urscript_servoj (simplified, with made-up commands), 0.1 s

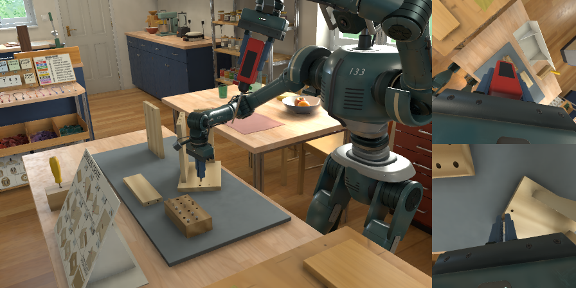R joints 38 47 -40 93 -123 98 20, 468 -325 92, 0 -3 -100, 16 -99 3, 6. L joints 138 17 -102 74 -61 91 96, 488 49 554, 34 -8 -94, 58 -76 28, 42. Torso joints 439. Base. Camera 1048 878 737, -44 -82 -37, -87 49 -5
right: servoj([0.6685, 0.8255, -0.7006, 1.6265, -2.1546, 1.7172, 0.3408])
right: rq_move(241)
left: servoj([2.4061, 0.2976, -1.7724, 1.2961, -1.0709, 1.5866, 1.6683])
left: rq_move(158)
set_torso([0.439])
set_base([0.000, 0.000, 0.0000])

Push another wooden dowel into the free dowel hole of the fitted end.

right: servoj([0.5854, 0.8683, -0.6365, 1.6350, -2.1418, 1.6716, 0.5023])
right: rq_move(255)
left: servoj([2.4071, 0.2983, -1.7721, 1.2970, -1.0713, 1.5867, 1.6687])
left: rq_move(181)
